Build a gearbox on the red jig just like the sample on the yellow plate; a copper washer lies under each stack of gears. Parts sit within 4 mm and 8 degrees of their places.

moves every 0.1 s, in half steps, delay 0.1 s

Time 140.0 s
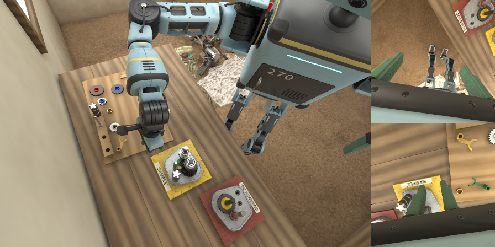C561 R474674320486599492454500589029e476602399 L629616291500600501406500534110e699593287

R414506558506500491500
R413508560506500491500
R411508559506500491500
R412506557506500491500
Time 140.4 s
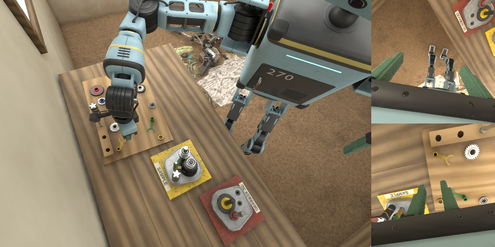C561 R457675332493600496454500589029e475604407 L630616291500600501406500534110e699593287

R411508559505500493500
R411510559505500493500
R412514557502500494500
R417518555502500496500
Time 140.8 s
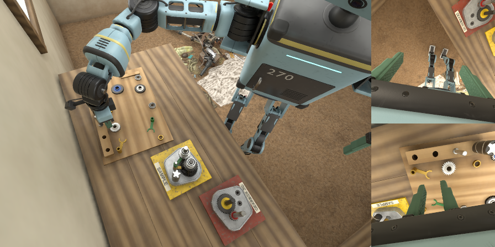C561 R435678347499600499453500589029e475607411 L630616291500600501406500534110e699593287

R428520549e499502487
R443522535
R463522522
R483520510
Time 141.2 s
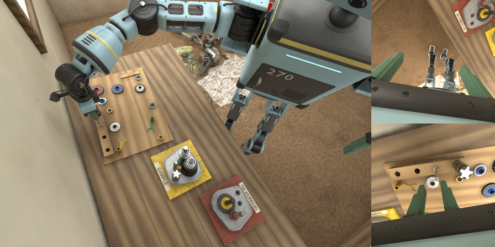C561 R423682355500600500454500589029e475608408 L629616291500600501406500534110e699593287

R494510504
hold
hold
R503508503
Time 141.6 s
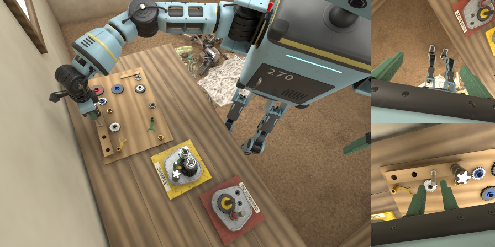C561 R422684355500600500454500589029e475609407 L630616291500600501406500534110e699593287

R505518504
R504530502
R502540501
R500542500
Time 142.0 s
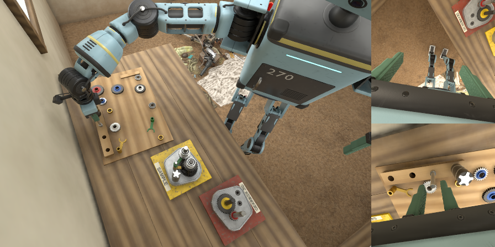C561 R423689356500600500454500589029e475610407 L630616291500600501406500534110e699593287

R500536500
R501524498
R500514500
hold
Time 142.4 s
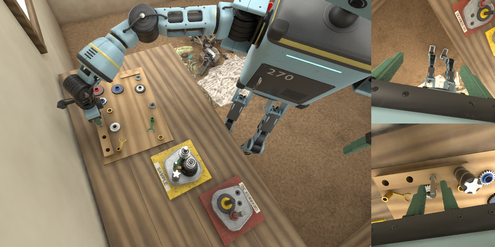C561 R423696356500600500454500589029e476613405 L629616291500600501406500534110e699593287

hold
R501500498500500500471
R500500500
hold
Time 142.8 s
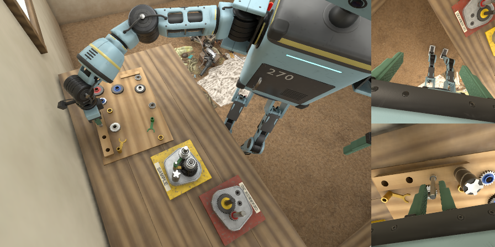C561 R423696356500600500454500589017e476613404 L630616291500600501406500534110e699593287

hold
hold
hold
R500484500
R502468501
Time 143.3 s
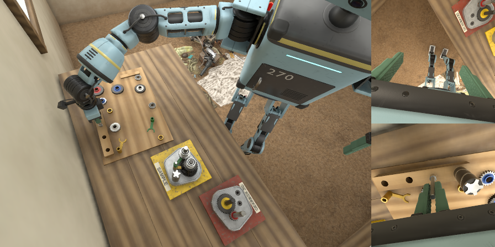C561 R423696356500600500454500589009e476613404 L629616291500600501406500534110e699593287

R511452500
R524446504
R556454506
R582470510
